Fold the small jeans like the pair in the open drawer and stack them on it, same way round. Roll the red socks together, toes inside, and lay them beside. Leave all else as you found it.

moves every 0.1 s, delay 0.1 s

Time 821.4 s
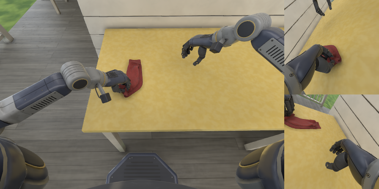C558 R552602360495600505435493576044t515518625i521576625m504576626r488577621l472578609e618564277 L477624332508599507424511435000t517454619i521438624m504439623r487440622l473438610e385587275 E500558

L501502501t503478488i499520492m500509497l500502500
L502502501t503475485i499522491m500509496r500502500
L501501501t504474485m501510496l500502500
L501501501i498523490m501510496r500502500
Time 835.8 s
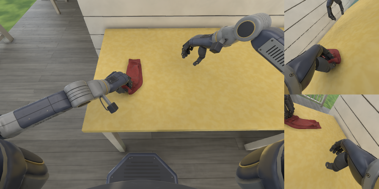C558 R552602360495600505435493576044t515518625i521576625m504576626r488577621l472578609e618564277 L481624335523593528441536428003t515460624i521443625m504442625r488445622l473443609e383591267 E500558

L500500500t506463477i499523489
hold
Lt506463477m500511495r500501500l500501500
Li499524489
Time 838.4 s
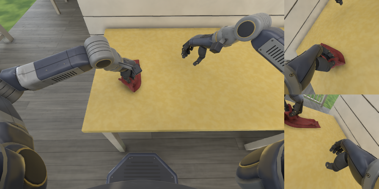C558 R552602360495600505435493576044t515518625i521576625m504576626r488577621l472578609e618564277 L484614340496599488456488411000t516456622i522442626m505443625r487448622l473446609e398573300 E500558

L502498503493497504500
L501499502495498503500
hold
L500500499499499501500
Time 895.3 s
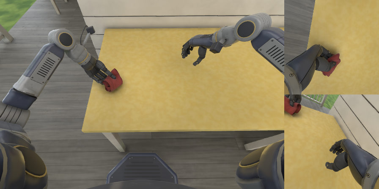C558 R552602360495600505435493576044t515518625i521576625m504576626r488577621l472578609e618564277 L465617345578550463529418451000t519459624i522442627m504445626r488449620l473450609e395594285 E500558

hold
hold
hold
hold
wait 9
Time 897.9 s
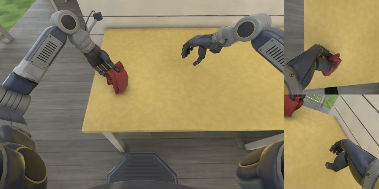C558 R552602360495600505435493576044t515518625i521576625m504576626r488577621l472578609e618564277 L472605345570552451521419445000t519459624i522442627m504445626r488449620l473450609e399584295 E500558

L505496499501502500500
L502498499
hold
hold
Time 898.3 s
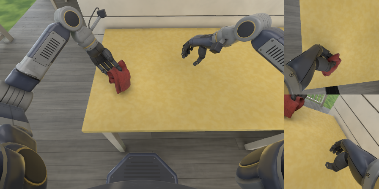C558 R552602360495600505435493576044t515518625i521576625m504576626r488577621l472578609e618564277 L474604345569552450520420444000t519458624i522442627m504445626r488450620l473450609e400584297 E500558

L500500499
hold
hold
hold
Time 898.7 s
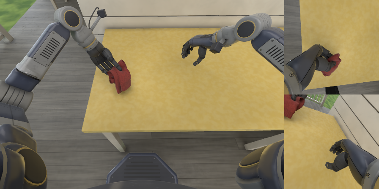C558 R552602360495600505435493576044t515518625i521576625m504576626r488577621l472578609e618564277 L474604346569552450520420444000t519458624i522442627m504445626r488450620l473450609e400584297 E500558

hold
hold
hold
hold
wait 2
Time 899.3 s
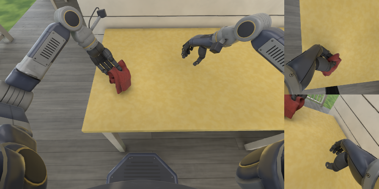C558 R552602360495600505435493576044t515518625i521576625m504576626r488577621l472578609e618564277 L474604346569552450520420444000t519458624i522442627m504445626r488450620l473450609e400584297 E500558

hold
hold
hold
hold
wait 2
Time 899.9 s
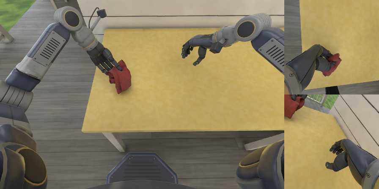C558 R552602360495600505435493576044t515518625i521576625m504576626r488577621l472578609e618564277 L474604346569552450520420444000t519458624i522442627m504445626r488450620l473450609e400584297 E500558

hold
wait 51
R500498498 L503498499500501500500
R501496498 L507496499501502500500
R502494497 L511494500501504501500
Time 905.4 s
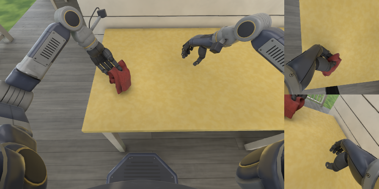C558 R552602360495600505435493576044t515518625i521576625m504576626r488577621l472578609e619564277 L475603346569552450519420443000t519458623i522442627m504445626r488450620l473450609e401583297 E500558

R502493496 L515493500501505501500
R503491496 L520491500501506500500
R503490496 L523490500501506500500e514489515
R503489495 L524489501501507500500e516487516
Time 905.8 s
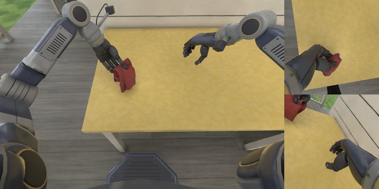C558 R553599359495600505435493576044t515518625i521576625m504576626r488577621l472578609e619562275 L482600346564554445515421441000t519458623i522442627m504445626r488450620l473450609e406579303 E500558

R503489495 L523489501501507500500e518489515
R504489495 L523489500501507500500e519489514
R503489495 L524490500502507500500
R503489496 L524489500502507500500
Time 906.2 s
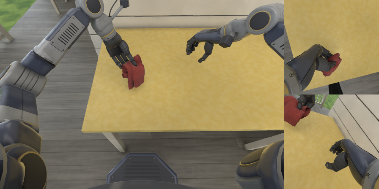C558 R555595357495600505435493576044t515518625i521576625m504576626r488577621l472578609e620561274 L491596346558555440510422439000t519458623i522442627m504445626r488450620l473450609e412575308 E500558

R503490496 L523489500501507500500
R503490496 L520491500501506500500
R502492496 L516493500501505499500
R501494497 L511494500501503499500
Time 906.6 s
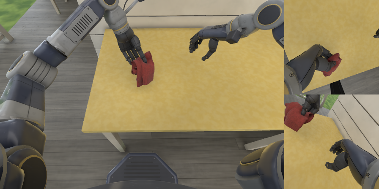C558 R556590356495600505435493576044t515518625i521576625m504576626r488577621l472578609e620559273 L501592346551556435504423436000t519458623i522442627m504445626r488450619l473450609e421571313 E500558

R500495497 L508496499501502500500
L504498499
hold
hold
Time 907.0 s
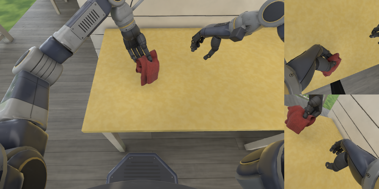C558 R557589355495600505435493576044t515518625i521576625m504576626r488577621l472578609e621558272 L505590347549557434501424435000t519458623i522442627m504445626r488450619l473450609e424569315 E500558

hold
L499499499
L499498499
R498499499
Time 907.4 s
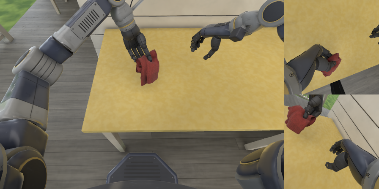C558 R557589355495600505435493576044t515518625i521576625m504576626r488577621l472578609e621558272 L505590347549557434501424435000t519458623i522442627m504445626r488450619l473450609e424569315 E500558

hold
hold
hold
L499499499500501500500
hold
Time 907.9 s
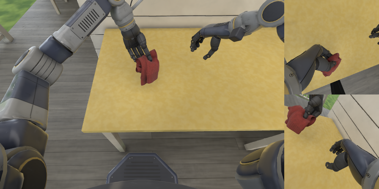C558 R557589355495600505435493576044t515518625i521576625m504576626r488577621l472578609e621558272 L505590347549557434501424435000t519458623i522442627m504445626r488450619l473450609e424569315 E500558

hold
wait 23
B500499500
B500496499
L499500499 B500491498
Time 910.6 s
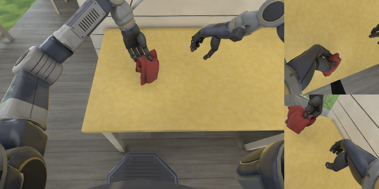C558 R557589355495600505435493576044t515518625i521576625m504576626r488577621l472578609e621558272 L505590347549557433501424435000t519458623i522442627m504445626r488450619l473450609e425569315 E500558

B500486498
B500481497
R501500499 B500476496
B500471495
